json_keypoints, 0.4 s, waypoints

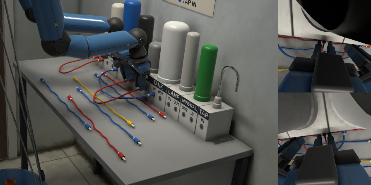R 532 -187 63, 26 15 -95, -1 -99 -16, 21. L 533 -82 65, 26 -16 -95, -1 -99 17, 22. Base. Camera -357 -1495 684, 52 77 -38, 84 -53 9
{"right": {"points": [500.7, -204.9, 177.4, 532.6, -166.5, 66.3, 532.0, -207.4, 59.8]}, "left": {"points": [502.3, -62.4, 179.0, 533.2, -102.8, 68.2, 533.4, -60.9, 61.2]}, "base": [0.0, 0.0, 0.000]}

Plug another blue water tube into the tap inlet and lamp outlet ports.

{"right": {"points": [447.0, -244.4, 210.9, 495.3, -213.8, 100.0, 464.5, -274.3, 91.0]}, "left": {"points": [448.5, -13.3, 210.7, 492.8, -34.8, 99.3, 474.0, 2.7, 92.6]}, "base": [0.1, 0.0, 0.000]}
